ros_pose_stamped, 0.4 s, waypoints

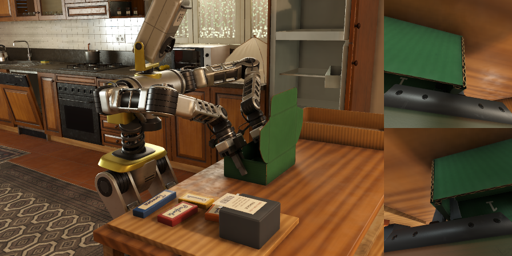R 461 -19 897, 53 -1 -85, 1 100 0, 10. L 463 220 884, 51 -1 -86, 1 100 0, 10. Base. Camera 1086 -1204 1405, -56 79 -26, 82 57 -3
right_pose: {position: {x: 0.4608, y: -0.0193, z: 0.8965}, orientation: {x: 0.006, y: 0.962, z: -0.002, w: 0.274}}
right_gripper: {position: 0.0097}
left_pose: {position: {x: 0.4628, y: 0.2205, z: 0.8837}, orientation: {x: 0.006, y: 0.964, z: -0.001, w: 0.265}}
left_gripper: {position: 0.0096}
base: {forward: 0.0000, left: 0.0000, turn_left: 0.000}

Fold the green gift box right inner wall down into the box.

right_pose: {position: {x: 0.4607, y: -0.0179, z: 0.8655}, orientation: {x: 0.006, y: 0.963, z: -0.001, w: 0.269}}
right_gripper: {position: 0.0088}
left_pose: {position: {x: 0.4647, y: 0.2214, z: 0.8764}, orientation: {x: 0.007, y: 0.963, z: -0.004, w: 0.268}}
left_gripper: {position: 0.0092}
base: {forward: -0.0002, left: 0.0000, turn_left: 0.000}
